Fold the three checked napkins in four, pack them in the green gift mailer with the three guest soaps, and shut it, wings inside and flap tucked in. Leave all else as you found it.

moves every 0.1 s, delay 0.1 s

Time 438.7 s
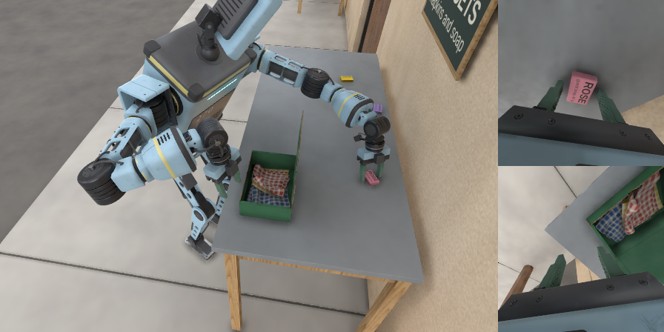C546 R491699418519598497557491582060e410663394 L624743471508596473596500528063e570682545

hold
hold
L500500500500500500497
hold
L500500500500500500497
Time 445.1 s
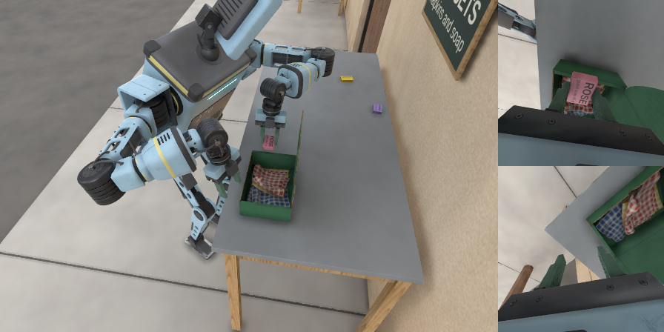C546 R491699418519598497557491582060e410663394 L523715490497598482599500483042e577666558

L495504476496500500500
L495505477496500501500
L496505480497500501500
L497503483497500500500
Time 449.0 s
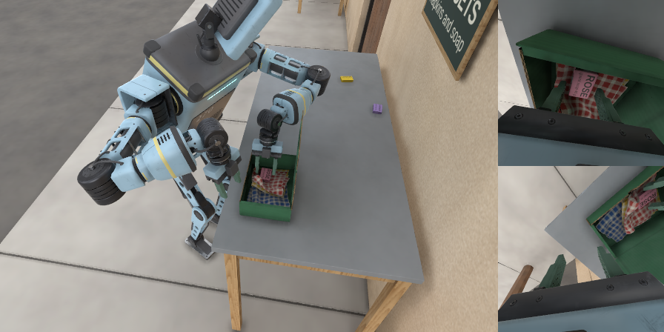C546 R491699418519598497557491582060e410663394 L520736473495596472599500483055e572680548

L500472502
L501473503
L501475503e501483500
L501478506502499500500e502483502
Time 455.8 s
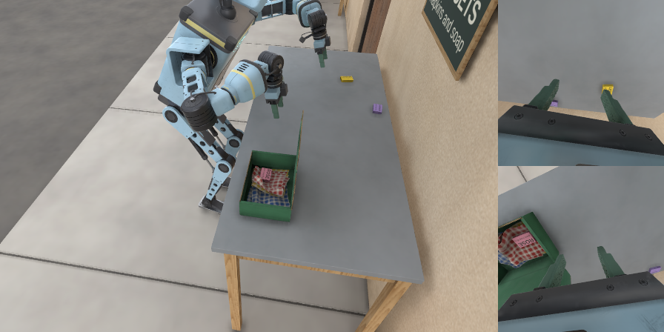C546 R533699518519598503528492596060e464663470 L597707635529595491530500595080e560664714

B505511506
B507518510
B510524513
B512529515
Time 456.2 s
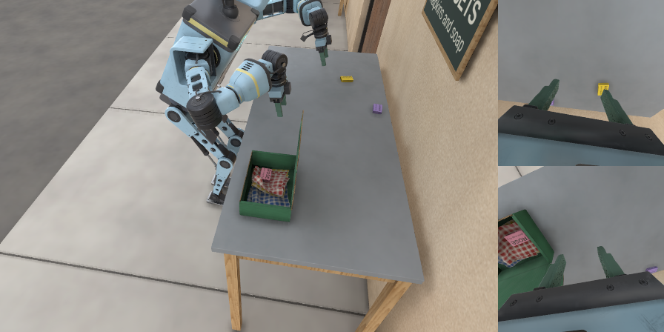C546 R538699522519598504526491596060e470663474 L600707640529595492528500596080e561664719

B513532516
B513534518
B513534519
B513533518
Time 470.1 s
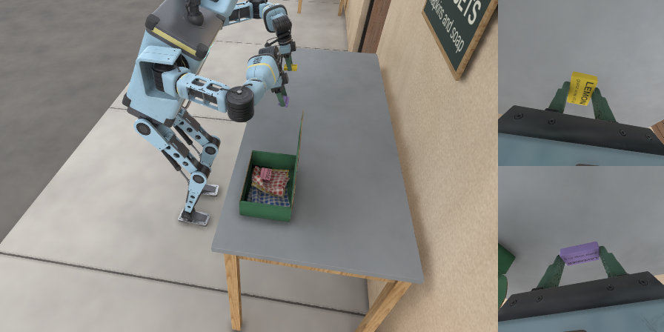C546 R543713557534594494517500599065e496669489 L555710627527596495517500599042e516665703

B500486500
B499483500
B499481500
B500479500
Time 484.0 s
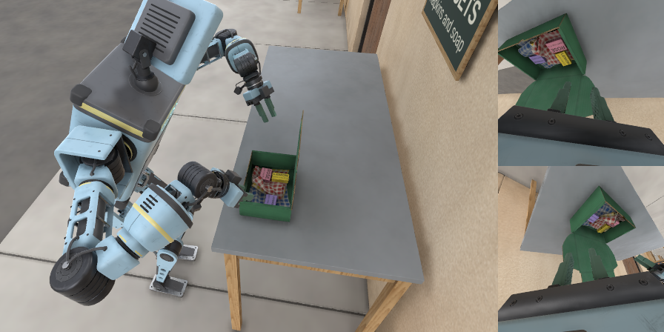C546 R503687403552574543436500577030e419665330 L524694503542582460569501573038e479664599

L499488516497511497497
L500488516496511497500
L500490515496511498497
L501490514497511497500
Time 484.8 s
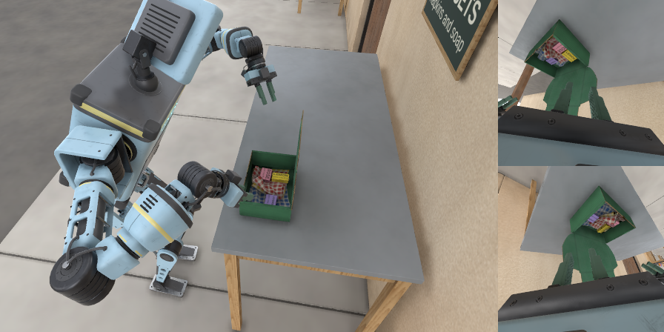C546 R503687403552574543436500577030e419665330 L523685515534574442587500550032e463665610

hold
R503499500500499500500 L502500499500502500500
R506499500500497500500 L506499498500504500500
R512498499499493500500 L511498495501506501500
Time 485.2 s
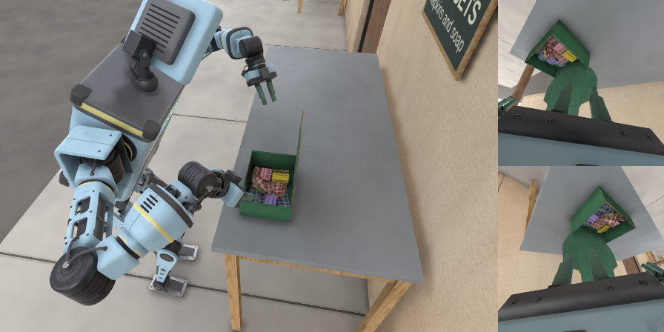C546 R504686403551574543436500576030e419665330 L524685515533574441587500549032e464665609

R517497499499490501500 L515498493501509501500
R521497499500488501500 L518498491500512500500
R523497500500487500500 L520498491501514500500
R522497500499486500500 L520497491501514500500
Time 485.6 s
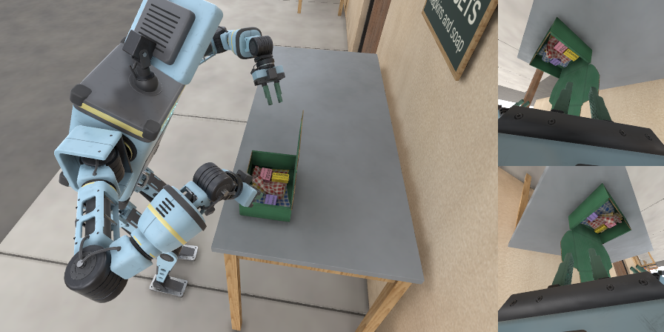C546 R510685403544575550425500567030e427666332 L530684512524575438593500536032e471665605

R521497500499486500500 L519497491501514500500e522498482
R520498500499486500500e525499511 L518498491501514500500e521497482
R519498500499486500500 L517499491501513500500
R519498500499487500500 L516499492501513500500
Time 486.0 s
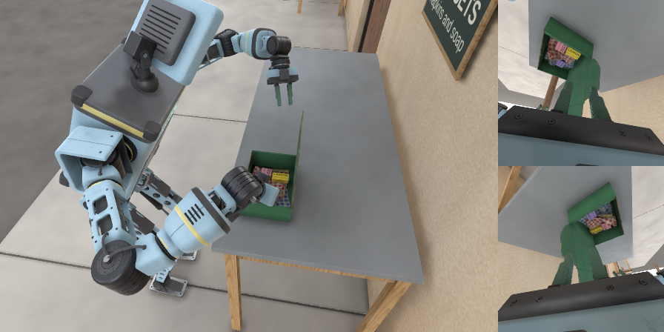C546 R520685403532576557413500549030e438667337 L538683508510576436599500515032e481665597

R518501501499488500500 L515501492501512500500
R517501502499490500500 L515501492500510500500
R516501502500492500500 L515502493500508500500
R516501502500493500500 L514502493500507500500
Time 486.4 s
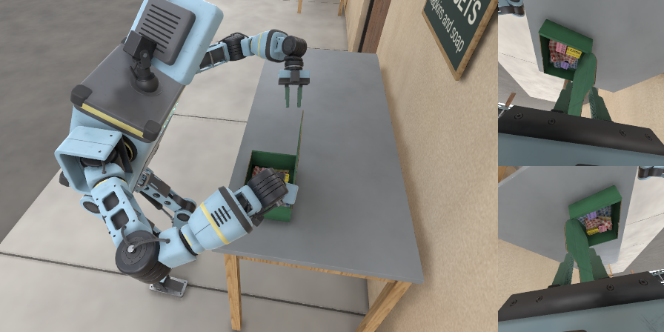C546 R528684404520577561405500532030e449667343 L545683504498576435600500496032e490665587

R515502502500494500500 L513502492500506500500
R514502502500495500500 L512502493501506500500
R511502502500495499500 L509502495501505500500
R507502501500496499500 L506502496500503500500
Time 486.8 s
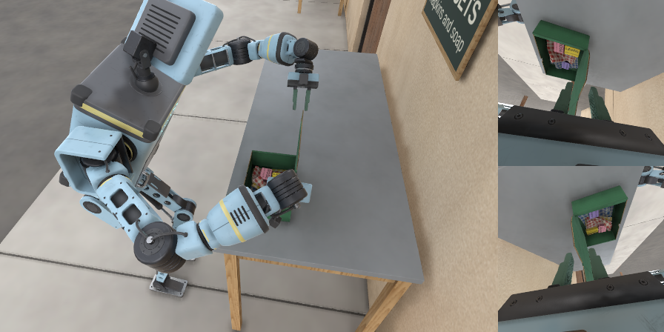C546 R535685405514577563402499522030e457667349 L551684501491577436599500486032e496665579

R504501501500498500500 L503502498500502500500
hold
L501500500
hold
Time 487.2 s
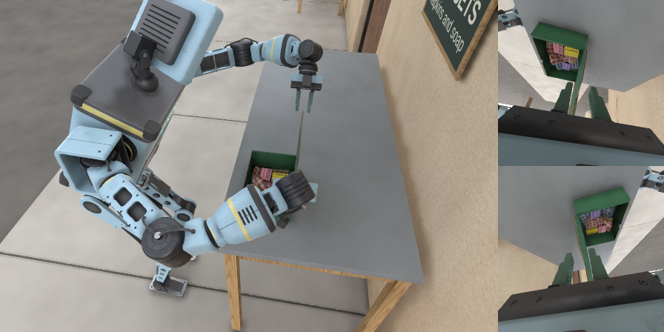C546 R537686405511576563402500518030e460667351 L553684500488577437598501482032e497665575

hold
R501502502 L500502498500500499497
R501505504500500500497 L499505496
R502510507 L498509493
R503513510 L498512490
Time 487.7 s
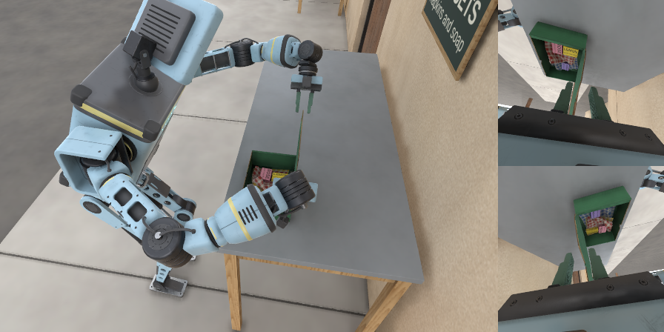C546 R537687406512576563402500518027e460667351 L553685499489577437598500482032e497666575

R503515512 L498515487
R503515513500500500495e503503503 L498516487e501504497
R503514512 L498515488500500500494
R502513511500500500496 L498513489500500500490
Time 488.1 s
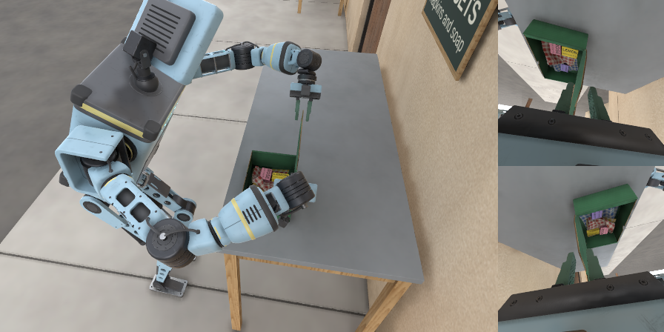C546 R538693411511577563402500518022e461670353 L552691494489577437598500482029e498668574

R502513509 L498512490
R502510508500500500492 L498510492500500500492
R501509507 L499509493
R501507506 L499507494
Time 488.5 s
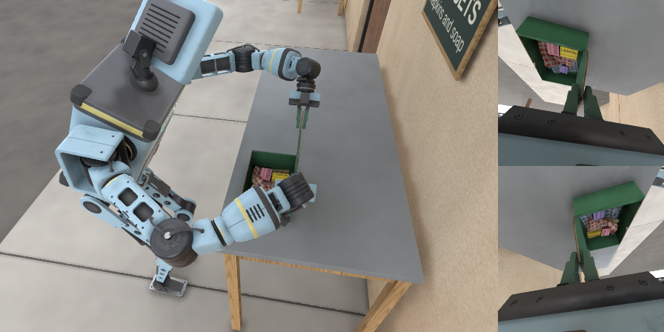C546 R539698415511577563402500518009e462672354 L551697490489577437598500482011e499670573

R501504504 L499504497
hold
L500500500
L500500500500500500503
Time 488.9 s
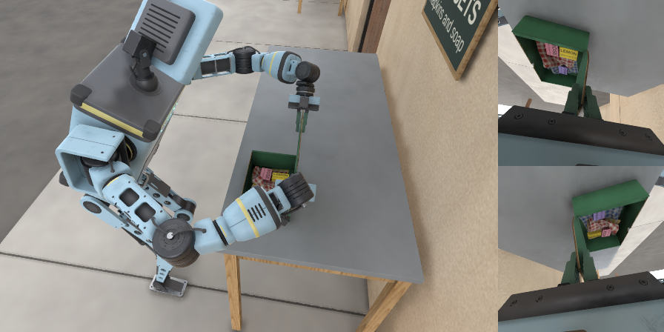C546 R539700417511577563402500518009e463673355 L551699488489577437598500482011e499671572

hold
L500500500500500500496
hold
hold
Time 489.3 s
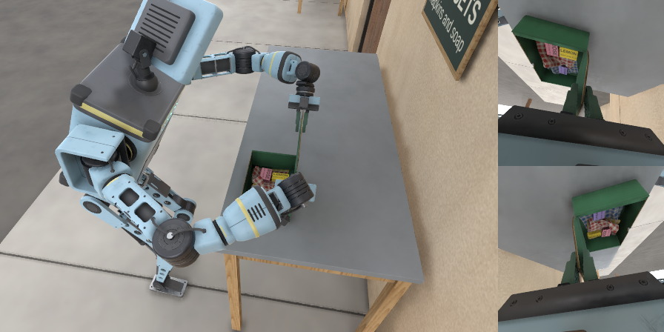C546 R539700417511577563402500518009e463673355 L551699488489577437598500482011e499671572

hold
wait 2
R500500500500502500500 L500500500500498500500
R499500500500504500500 L499500500500496500500
R498501500500508500500 L498500500500492500500
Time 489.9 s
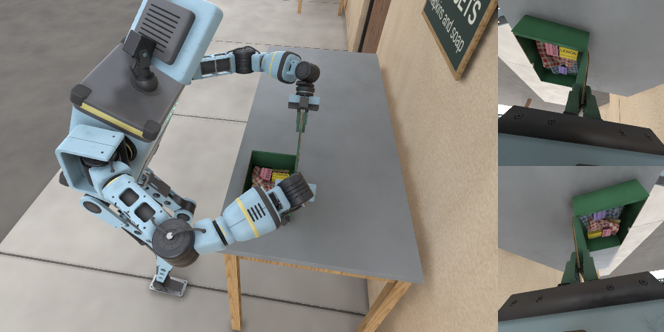C546 R539700417512577563402500519009e462673354 L551699488489577437599500483009e499671572

R497500501500512500500 L498500500500489500500
R496500502500514500500 L497500500499486500500
R496500502500516500500 L496500500499484500500e491495517
R497500501500517500500e488494489 L496499500500483500497
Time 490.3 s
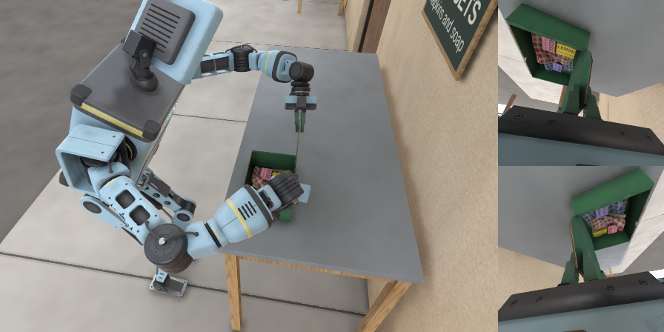C546 R538700417523577560406500535009e458673350 L550699488500576436600500499009e496672577

R497500502500517500497 L496499500501483500500
R497500502500517500500 L497499499500483500505
R497500501500517500505 L497499499500483500500
R497500502500517501500 L497499499500483500500
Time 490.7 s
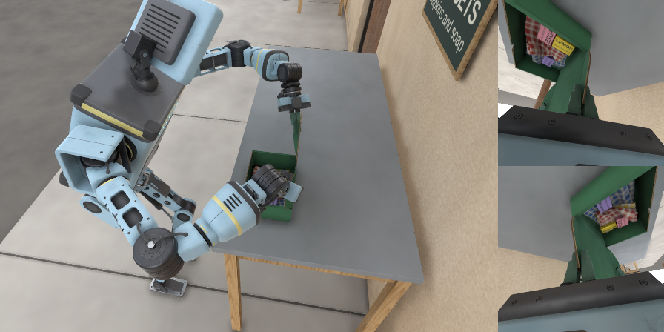C546 R537700418537577552418500558004e454671346 L548699488516577438597500525008e493669583

R497500503500517501500 L497500498500482500500
R498500504500517500500 L497500498500482500500
R498500504500517500497 L496499497500483500500
R498501504500517500500 L496499497500483500500
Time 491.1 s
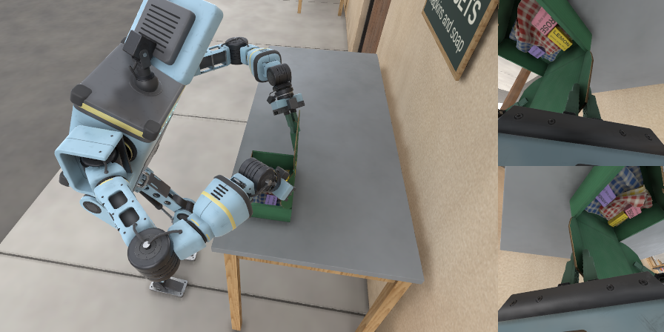C546 R536700419549577541436500577009e452669345 L547699488532577444587500550009e491667585

R498501504500517500500e506494504 L497500497500483500500e503493494
R499500503500516501505 L498500497500485500500
R499500503500513501500 L498499497500487500500
R499500502501509500500 L499500498500490500500
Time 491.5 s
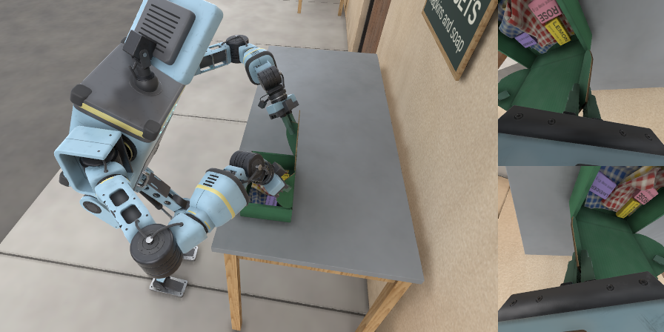C546 R535700420558577527457501590004e454667346 L546699487545576454572500569009e492665584

R499500502501506500500 L499500498500494500500
hold
hold
hold
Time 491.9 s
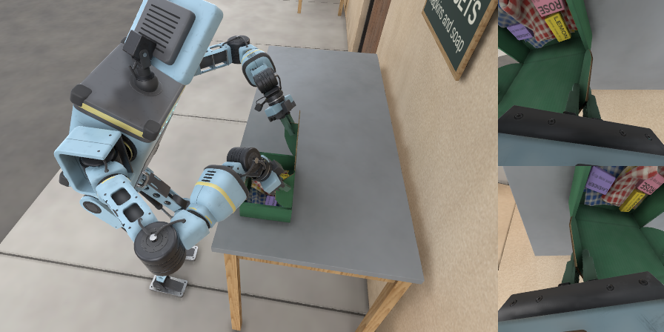C546 R535700421561576522467500594008e455667347 L545699486549576458565500576008e493664582

R500501501500502500500 L499499500500498500500
R499501502500504500500 L499499499500495500500
R498501502500508501500 L498500498500492500500
R498500503500512501500 L497500498500488500500
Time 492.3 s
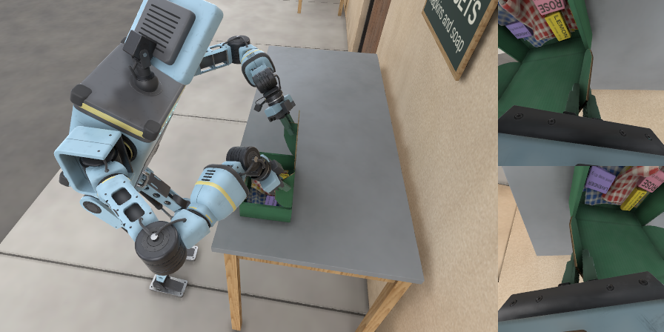C546 R534700421562576520470500595008e456667348 L545699486551576460562500578008e494664582

R498500504500515500500 L497500497500484501500
R498500505500517500500 L497500496500482501500e510494482
R498500505499518501500 L496500496500482500500e510493480
R498500505499519501500 L496500496501482500500
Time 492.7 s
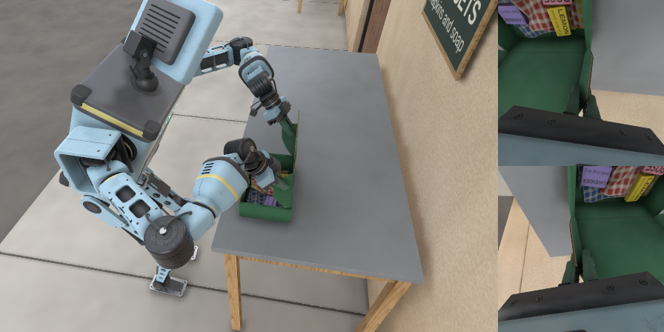C546 R534700422564576506491500600008e461667352 L544699485558577472543501590008e497663576

R499500505500518500500 L497500496501482500500
R499500505500517500500e516495519 L497500496500482500500
R499501505500517501500e516494520 L497500495500483500500
R500501506500517501500 L498499495500483500500
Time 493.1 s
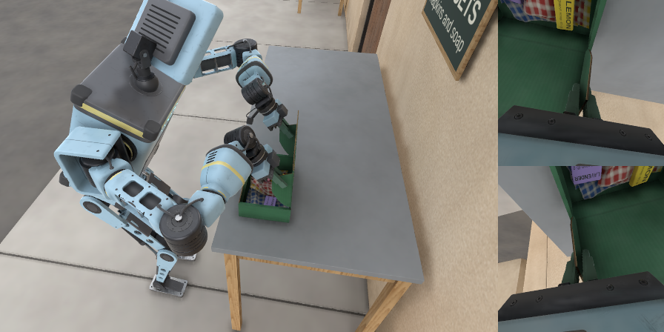C546 R533700424564576488518500598008e468665360 L543699483563577488518500598008e501662567

R500500505500515500500 L499500496500485500500
R500500504500512500500 L499500497500487500500
R500500504500509501500 L499500497501491500500
R500501503500506501500 L499500497501494500500
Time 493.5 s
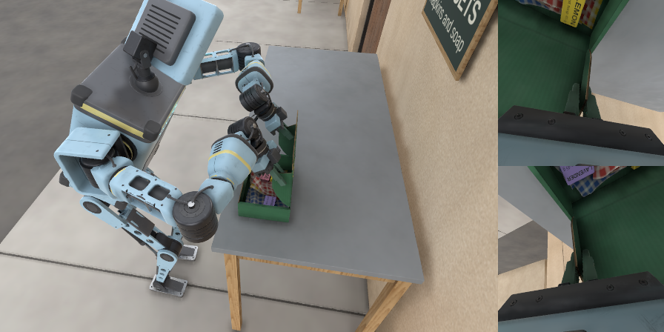C546 R533700426560576475540500592008e473665368 L542699482564576503495501600009e504661558

hold
hold
hold
R499501500500499500506 L499500501500501500505
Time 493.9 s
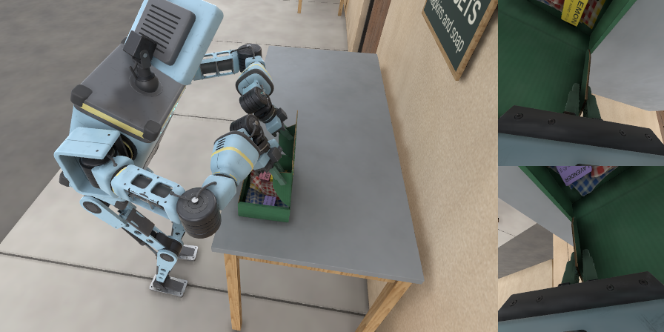C546 R533700426558576471545500589008e475665370 L542699482564576507490500599009e505661555

R498501498500499500512 L499500503500501500512
R497500496 L499500504
R498500496500500501506 L499500504500500501505e499498503
R498500497 L499500504e499498503
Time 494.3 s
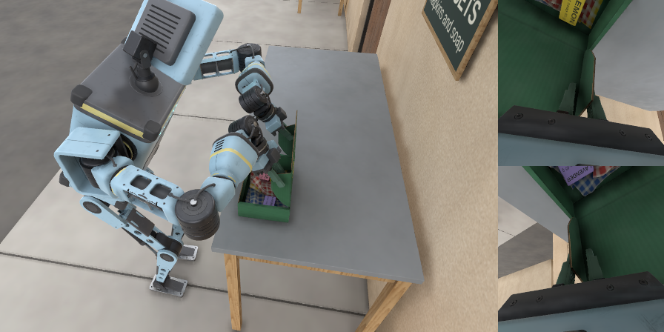C546 R532700425558576471544500590026e474665369 L542699483564576506490500600026e504661557

R499500498500500500505 L500500503500500500506e499498503
R499500498 L500500502
hold
L500501501
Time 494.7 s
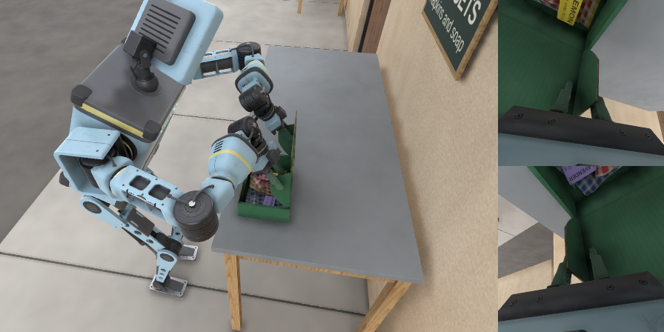C546 R532700424558576471544500590031e473665368 L542699484564577506490500600032e504660558

hold
hold
L500500500
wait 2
R499500497500500500509 L499500503500500500509
R497500494500500500517 L499500506500500500517
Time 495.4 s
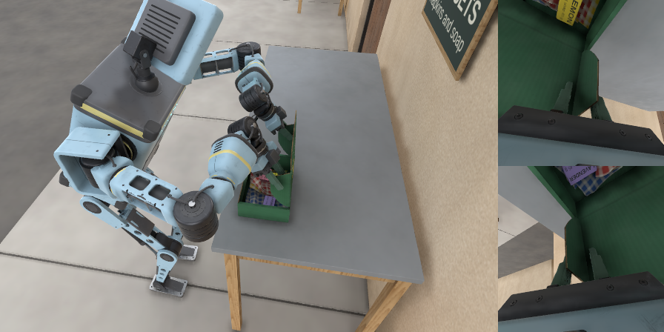C546 R532700424558576471544500590032e473665368 L542699484564577506490500600032e504661558

R497500494 L499500507
R497500494500500500510 L499500506500500500509
R497500495 L500500505
R498500496500500500509 L500500504500499500508
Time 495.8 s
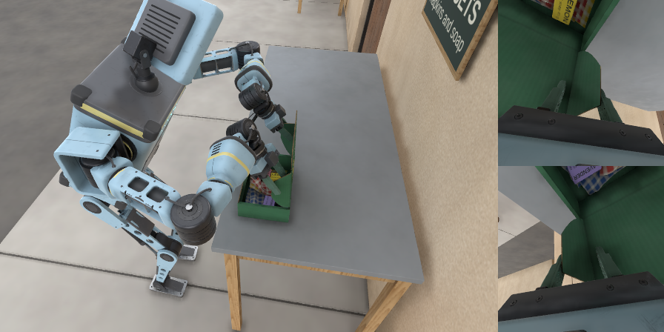C546 R531700421558576471544500590057e472665365 L541699487564577506491500600058e503661561

L500500503
R500500499 L500500502
R500500499
hold
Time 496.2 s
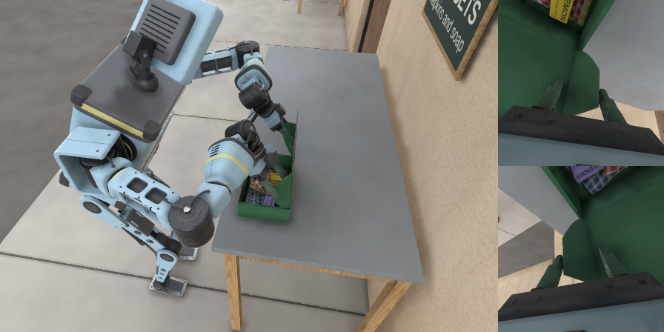C546 R530700420558576472544500590066e471665364 L541699488564577507490500599066e503661562

hold
hold
R500499500500499501500 L500499501500501500500
R499498499501498501497 L500498501500502501497
R499496497501497502500 L500496501500503502500
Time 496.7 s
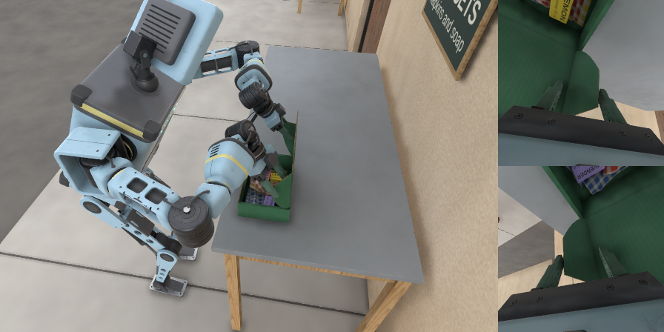C546 R530700420558577472544500590066e471665364 L541699488564577506490500600066e503661562

R499495495501495503497 L500495502500505503497
R499494495502493503500 L500494502499506504500
R499494496502492504497 L499493501499507505497
R499494497501492504500 L499494501500507505500
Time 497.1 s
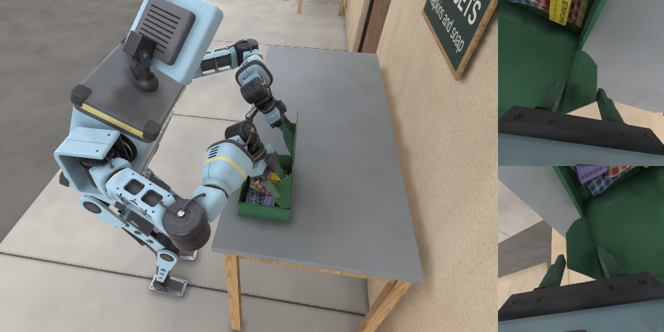C546 R530698419556580478537500593060e468665361 L541697489561580501497500600060e502660565

R499495499502493504493e495494495 L499496500500506504493
R500497500502495504500 L499498500500505503500
R500499501501496503491 L499499499500503503491
R500500503 L499499497
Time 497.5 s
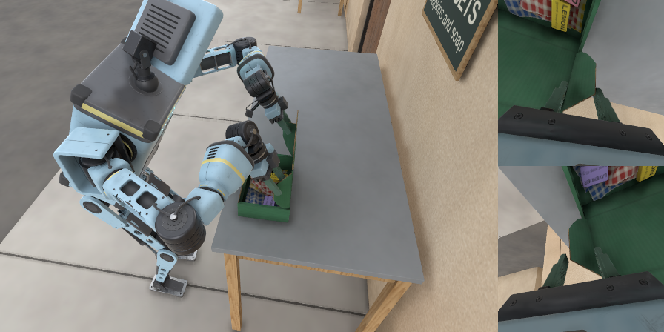C546 R529696418553583485527500596050e466663358 L541695489555583496507500600050e501659568

R500499505500500501490 L499499495500500501490
R500499507500500501500 L499499493500500501500
R501500507500500501491 L498500492500500501491
R501500507 L498500492500500501500
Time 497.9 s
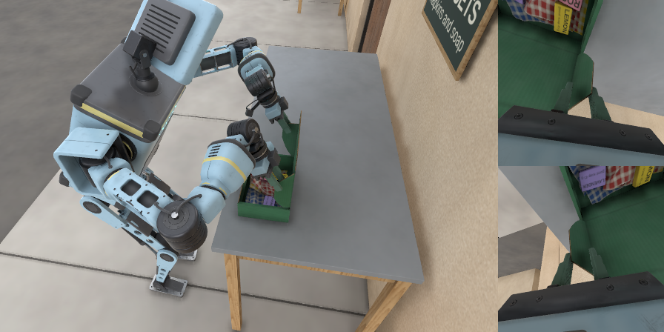C546 R529696420552585487525500597031e467662359 L540694487553585495508500600031e501659566

R501500508501500501490 L498500493500500501490
R500500507 L498500494
R500500505500500501494 L499500495500500501494e501496496
R500500503 L499500497
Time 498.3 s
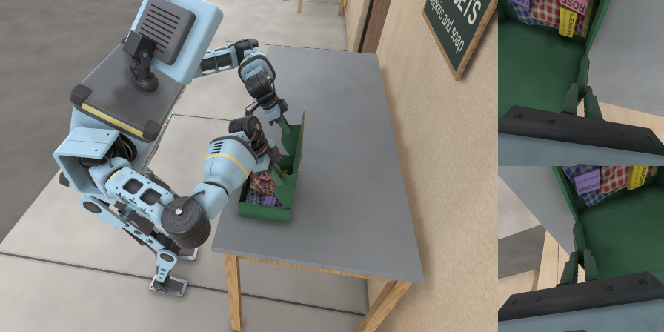C546 R530696423551585487525499597012e469662361 L539694484552585495508500600013e502659563

L500500500
R500501500
hold
hold
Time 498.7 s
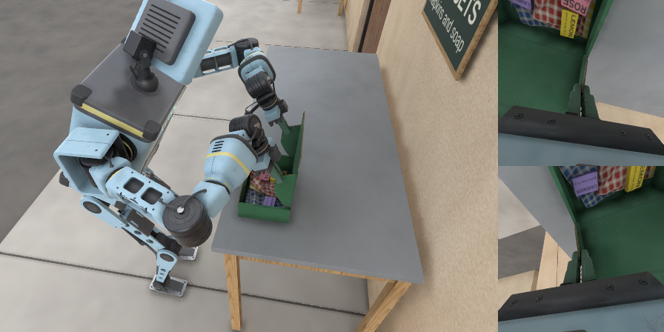C546 R530696424550586487525500597004e469662362 L539694483552586495508501600004e502658563

hold
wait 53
R499501500 L499500500
R498501500500501498500 L498501500500500498500
R496502500499501496500 L495502501500500496500
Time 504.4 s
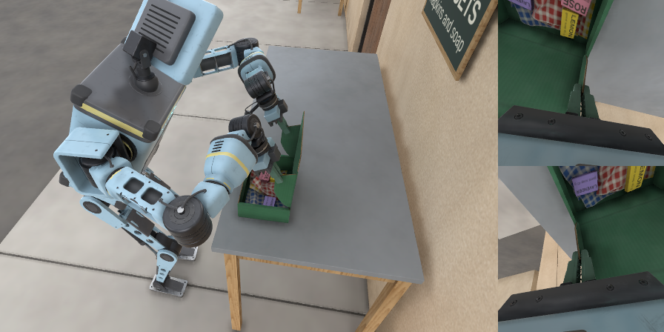C546 R529696424551585487525500597004e469662362 L539694483552585495508501600004e502658563

R493503501498500494500 L493502501500499494500
R492504501498500493500 L492503501499499492500
R491505501498501492500 L491504501499500492500
R491505501498501491500 L490505502499500492500
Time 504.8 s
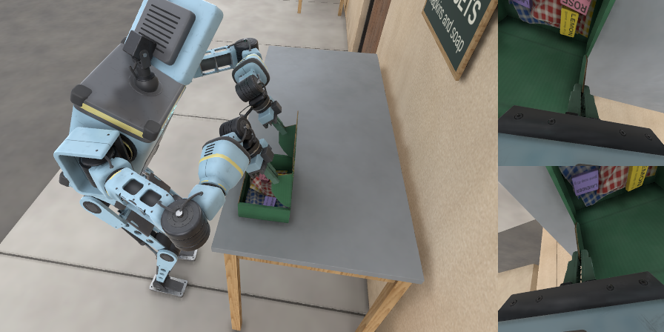C546 R526697425559579486525499597004e468663361 L536695484561579494508501600004e502659564

R491505502498500491500 L490505502499500491495
R491506501498500492500e498502498 L491505502499499491500
R491506501498501492500 L491506502499499492500
R492507501498501492500 L492506502499499492500
